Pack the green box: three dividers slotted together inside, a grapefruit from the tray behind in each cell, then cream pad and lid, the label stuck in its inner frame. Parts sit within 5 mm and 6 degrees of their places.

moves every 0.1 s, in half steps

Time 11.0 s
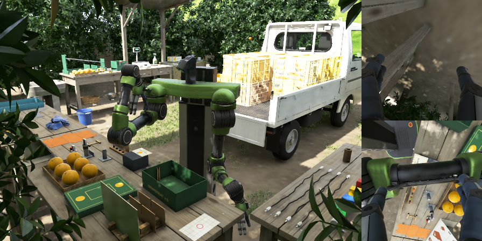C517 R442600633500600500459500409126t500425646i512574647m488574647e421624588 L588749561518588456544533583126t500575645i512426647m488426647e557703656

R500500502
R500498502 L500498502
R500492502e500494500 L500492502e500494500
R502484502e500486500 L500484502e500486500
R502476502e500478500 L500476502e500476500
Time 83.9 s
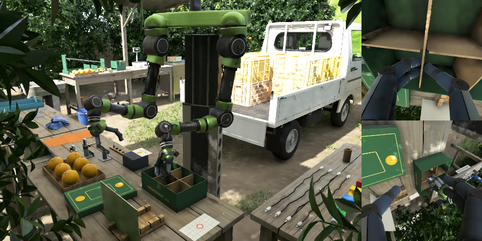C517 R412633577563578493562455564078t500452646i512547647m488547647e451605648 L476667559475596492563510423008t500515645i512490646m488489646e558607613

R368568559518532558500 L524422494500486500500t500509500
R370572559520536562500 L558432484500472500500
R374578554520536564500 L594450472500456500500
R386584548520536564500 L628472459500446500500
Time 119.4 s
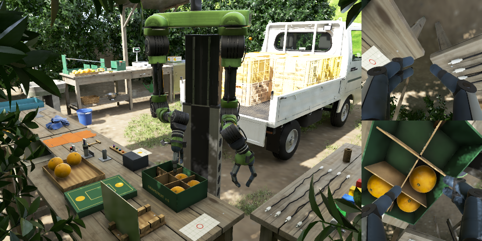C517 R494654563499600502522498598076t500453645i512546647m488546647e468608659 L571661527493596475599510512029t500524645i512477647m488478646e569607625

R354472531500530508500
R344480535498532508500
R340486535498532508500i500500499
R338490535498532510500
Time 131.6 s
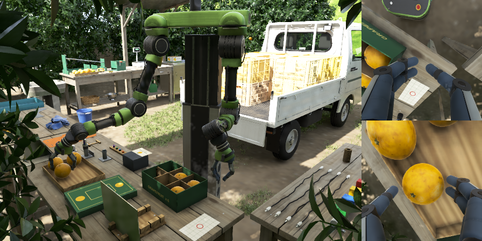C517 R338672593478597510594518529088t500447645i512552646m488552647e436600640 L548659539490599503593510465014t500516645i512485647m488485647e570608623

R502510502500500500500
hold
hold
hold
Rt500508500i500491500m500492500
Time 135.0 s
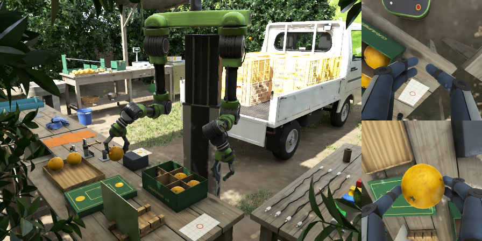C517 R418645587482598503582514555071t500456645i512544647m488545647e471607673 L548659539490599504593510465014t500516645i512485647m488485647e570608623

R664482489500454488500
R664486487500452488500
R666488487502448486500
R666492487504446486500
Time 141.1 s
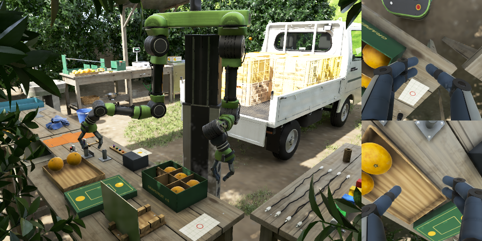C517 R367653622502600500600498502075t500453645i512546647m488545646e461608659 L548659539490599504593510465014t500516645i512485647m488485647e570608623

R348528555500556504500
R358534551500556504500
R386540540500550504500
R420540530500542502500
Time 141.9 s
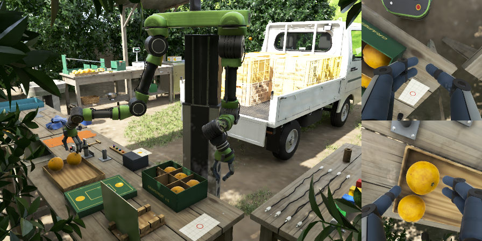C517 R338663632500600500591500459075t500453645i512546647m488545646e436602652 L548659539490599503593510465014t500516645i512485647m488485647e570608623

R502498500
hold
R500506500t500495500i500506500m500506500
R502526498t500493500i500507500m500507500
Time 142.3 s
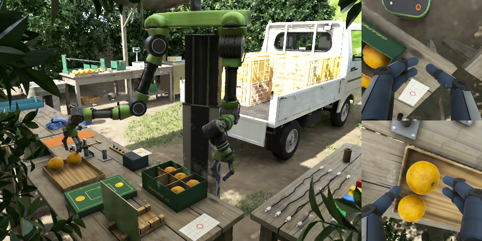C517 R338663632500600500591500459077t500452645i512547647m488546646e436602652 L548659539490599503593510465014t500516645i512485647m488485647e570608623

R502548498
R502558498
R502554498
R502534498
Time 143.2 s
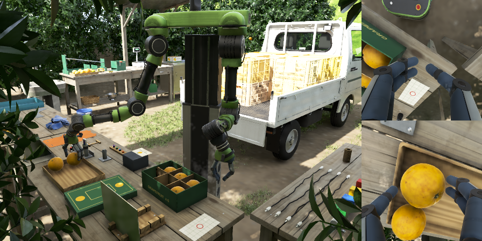C517 R338674631500600500591500460088t500446645i512552647m488552646e434601651 L548659539490599503593510465014t500516645i512485647m488485647e570608623

Rt500502500i500499500m500497500 L502500500
Rt500511500i500490500m500489500
Rt500512500i500489500m500487500
Rt500511500i500489500m500500501
Rt500503500i500499500m500498500
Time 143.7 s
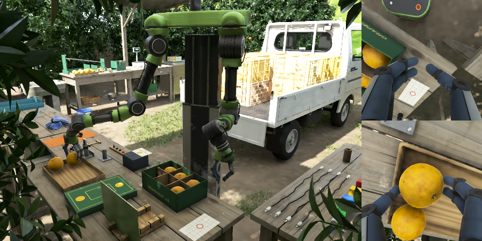C517 R338674631500600500591500460076t500453645i512546647m488546647e434601651 L548659539490599503593510465014t500516645i512485647m488485647e570608623

Rt500509500i500495500m500492500
Rt500515499i500490500m500486499
Ri500489500
Rt500516498i500486499m500485499
Rt500516498m500485499
Rm500485499
hold
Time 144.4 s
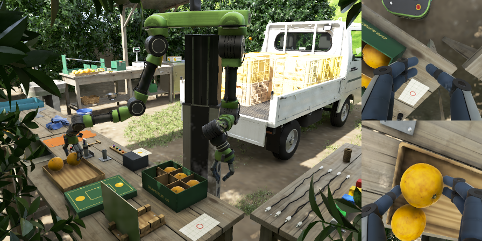C517 R338674631500600500591500460072t500456645i512545647m488544647e434601651 L548659539490599503593510465014t500516645i512485647m488485647e570608623

hold
R502480500
R502460500
R510440496502496500500
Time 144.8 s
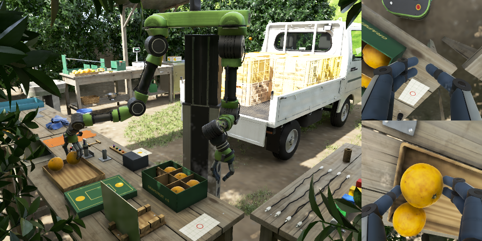C517 R338671631500600500591500460071t500456645i512545647m488544647e435601652 L548659539490599503593510465014t500516645i512485647m488485647e570608623

R520430490502486500500
R550430474502472500500
R582434456500460500500
R612442438500452498500
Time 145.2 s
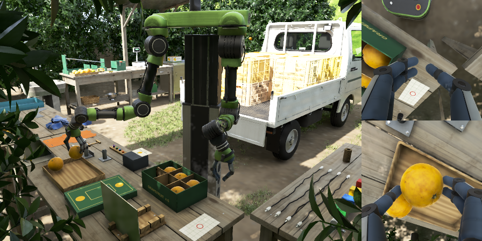C517 R344661628500600501596500471071t500456645i512545647m488544647e442604653 L548659539490599503593510465014t500516645i512485647m488485647e570608623

R630448425500448498500
R638454421500448498500
R642460419500448498500
R644464417500450498500
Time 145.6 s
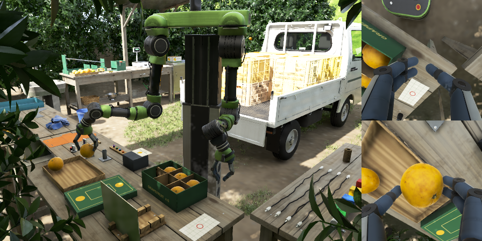C517 R365653615500600501600500500071t500456645i512545647m488544647e458607657 L548659539490599503593510465014t500516645i512485647m488485647e570608623

R644468417500450498500
R644472417500450498500
R644474417498452498500
R644476417498452498500
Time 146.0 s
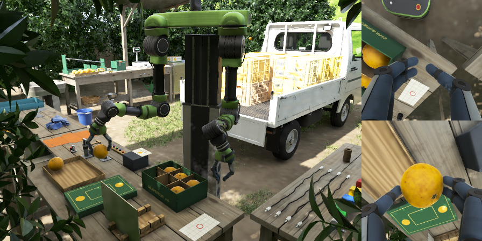C517 R392648600500600502595500532071t500456645i512545647m488544647e468608663 L548659539490599503593510465014t500516645i512485647m488485647e570608623

R644476415498452496500
R646478415500452496500
R646480415500450496500
R646484415500450498500
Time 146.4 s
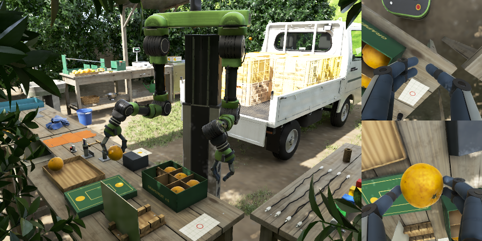C517 R416645586500600502582499557071t500456645i512545647m488544647e471608668 L548659539490599503593510465014t500516645i512485647m488485647e570608623

R646484415500450498500
R646486415500452498500
R646488415500452496500
R646490415500450496500
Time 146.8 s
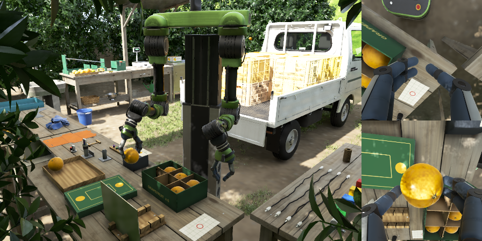C517 R439643572500600503563498577071t500456645i512545647m488544647e468608667 L548659539490599503593510465014t500516645i512485647m488485647e570608623

R646492413500450496500
R646496413500448496500
R646500415500448496500
R642508419500446498500
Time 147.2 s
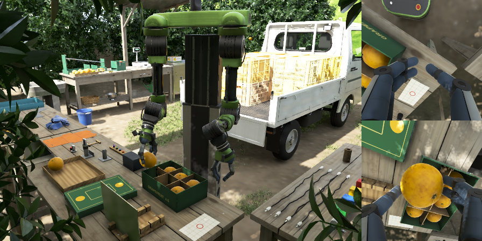C517 R463643558500600504538496593071t500456645i512545647m488544647e467608658 L548659539490599504593510465014t500516645i512485647m488485647e570608623

R634514423498446498500
R608522438498452498500
R578528456498460496500
R544524474500474496500
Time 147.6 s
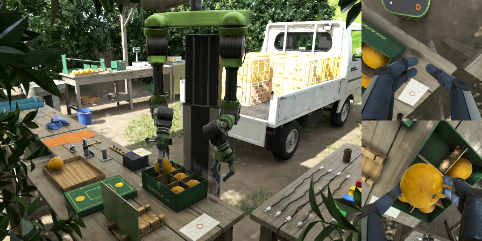C517 R480646548499600503512497599071t500456645i512545647m488544647e469607648 L548659539490599504593510465014t500516645i512485647m488485647e570608623

R520514488
R506504496
hold
hold
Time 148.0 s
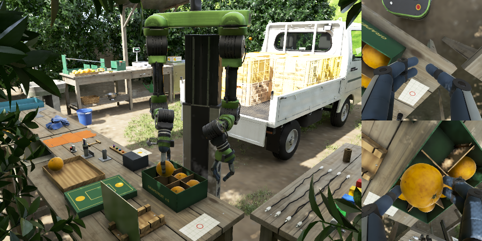C517 R482648547500600504508496600071t500456645i512545647m488544647e470606647 L548659539490599504593510465014t500516645i512485647m488485647e570608623

R504516502498504500500
R506536502498508500500
R506556502
R504564502
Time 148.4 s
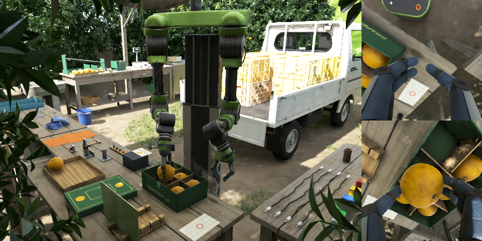C517 R483654547500600503511497599071t500456645i512545647m488544647e470607648 L548659539490599504593510465014t500516645i512485647m488485647e570608623

R502562502
R500558502
R500546502
R500534502
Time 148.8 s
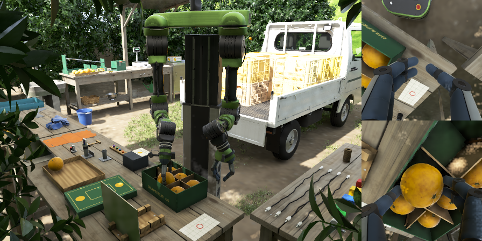C517 R483663547501600503511497599071t500456645i512545647m488544647e470607648 L548659539490599504593510465014t500516645i512485647m488485647e570608623

R500518502
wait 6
R498496502
hold
hold
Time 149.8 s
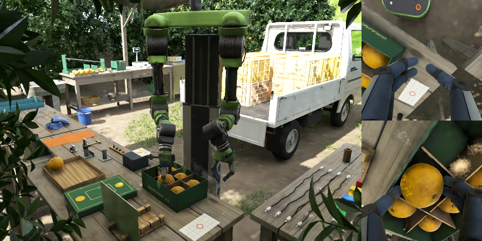C517 R482666547501600503512497599071t500456645i512545647m488544647e469607648 L548659539490599504593510465014t500516645i512485647m488485647e570608623

hold
R500498502t500512499i500491499m500489499
Rt500504500i500497500m500496500
Rt500499500i500501500m500501500
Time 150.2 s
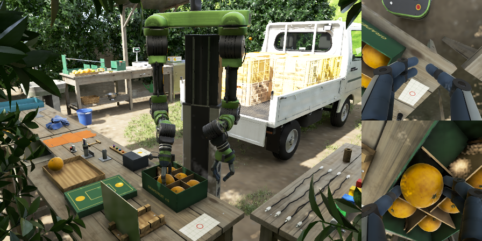C517 R482666547501600503511497599072t500456645i512545647m488545647e469607648 L548659539490599504593510465014t500516645i512485647m488485647e570608623

Rt500498500i500502500m500502500
R500494502
R500474502i500499500m500500499
R498454502500502500500m500499500
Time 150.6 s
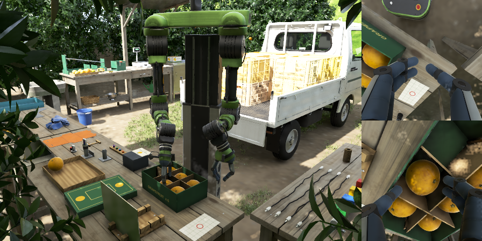C517 R483665547501600503511497599075t500454645i512547647m488546647e469607648 L548659539490599504593510465014t500516645i512485647m488485647e570608623

R494442504500512494500t500498500m500499500
R488446508500524484500m500500501
R474458514500540472500t500499500m500501500
R460468518498552462500
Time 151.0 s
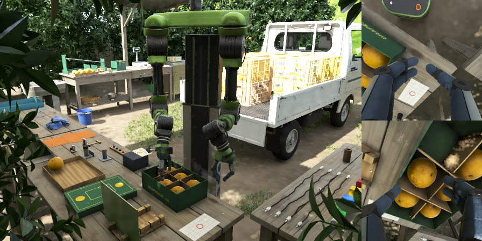C517 R481656548508600502522496597076t500453645i512546647m488546647e469607649 L548659539490599504593510465014t500516645i512485647m488485647e570608623

R448476524498560458500
R440480526498562456500
R434484530498564456500
R430486532496564456500
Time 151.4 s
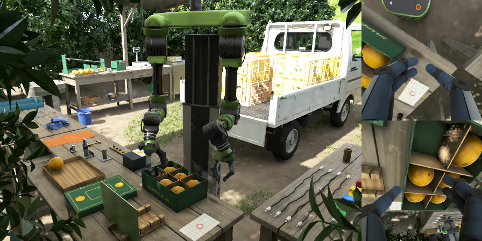C517 R472652551532595494552488584076t500453645i512546647m488546647e467608655 L548659539490599504593510465014t500516645i512485647m488485647e570608623

R428488532496564458500
R426490534496564458500
R426492534496564458500
R426494536494564458500
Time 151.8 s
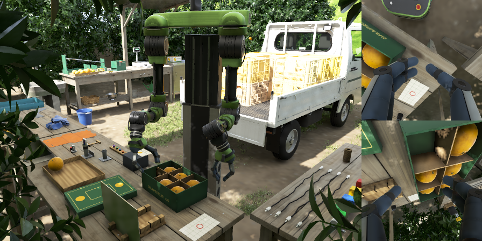C517 R460650556549584477575473561076t500453645i512546647m488546647e467608663 L548659539490599504593510465014t500516645i512485647m488485647e570608623

R424496536494566458500
R424496538494566458500
R424496536494566458500
R426498538494564460500
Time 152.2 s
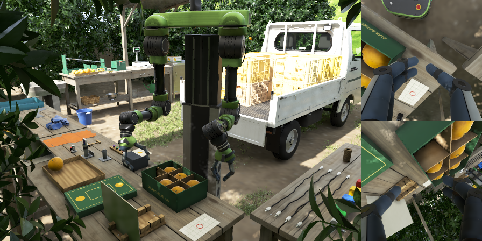C517 R448649561555570454584455531076t500453645i512546647m488546647e471607670 L548659539490599504593510465014t500516645i512485647m488485647e570608623

R426498538492564460500
R424498538492566460500
R424500538492566460500
R424500536492566460500
